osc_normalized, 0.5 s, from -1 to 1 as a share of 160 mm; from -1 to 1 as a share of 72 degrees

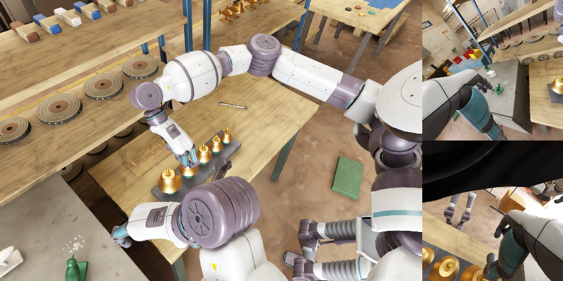R 692 95 272, 0 1 -100, -91 42 0, 27, tips 24 25 134, 25 91 135, 9 54 92. L 594 399 437, 0 -1 -100, -97 -24 0, 119, tips 21 14 152, 30 -130 154, 6 -130 154. Base. Camera 445 544 992, 20 -61 -77, -94 -34 3

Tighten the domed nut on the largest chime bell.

[-0.194, -0.032, 0.071, -0.001, 0.003, 0.181, 0.55, 0.000, 0.000, 0.000, 0.000, 0.000, 0.000, 0.000, -0.002, 0.006, 0.000, 0.000, 0.000, 0.000, 0.000, 0.000, -1.00, 0.000, 0.000, 0.000, 0.000, 0.000, 0.000, 0.000, 0.000, 0.000, 0.000, 0.000, 0.000]
